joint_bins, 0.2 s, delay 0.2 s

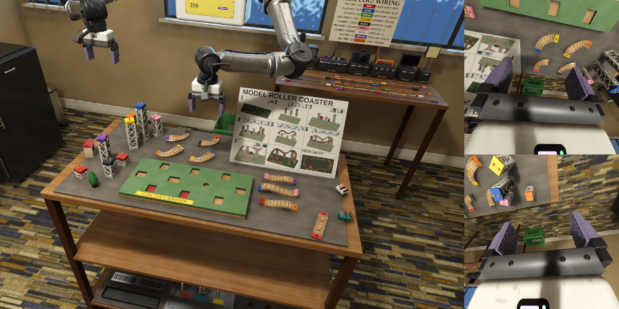R joints 34 66 -39 127 73 -100 50, 387 -338 350, 0 0 -100, 0 -100 0, 94. L joints 55 28 -68 97 60 -97 62, 507 110 264, 0 0 -100, 0 -100 0, 94. Torso joints 565. Base. Camera 1459 365 782, -80 -13 -58, -20 98 6

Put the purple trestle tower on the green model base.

128 128 128 128 128 128 128 255 128 128 128 128 128 128 128 255 128 128 128 111
